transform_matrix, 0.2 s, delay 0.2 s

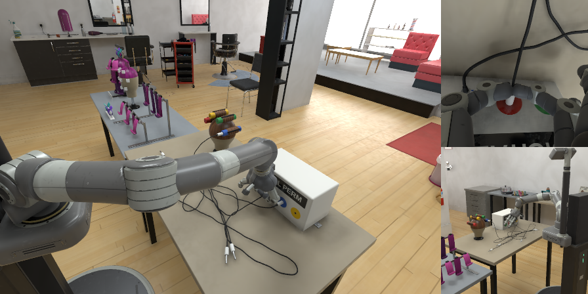R 785 -25 58, 27 19 -94, -33 94 9, 0, tips 0 -15 159, 30 103 172, 0 7 160, -30 104 172. Camera 345 -621 724, 32 79 -52, 93 -36 3
matrix: -0.905 -0.329 0.272 0.785 -0.286 0.940 0.186 -0.025 -0.316 0.090 -0.944 0.058; gripper: 0.000; thumb: 0.000 -0.015 0.159; index: 0.030 0.103 0.172; middle: 0.000 0.007 0.160; ring: -0.030 0.104 0.172

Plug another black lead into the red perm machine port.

matrix: -0.903 -0.331 0.273 0.785 -0.287 0.939 0.188 -0.025 -0.319 0.091 -0.944 0.059; gripper: 0.015; thumb: 0.000 -0.021 0.158; index: 0.030 0.122 0.159; middle: 0.000 0.020 0.160; ring: -0.030 0.122 0.159
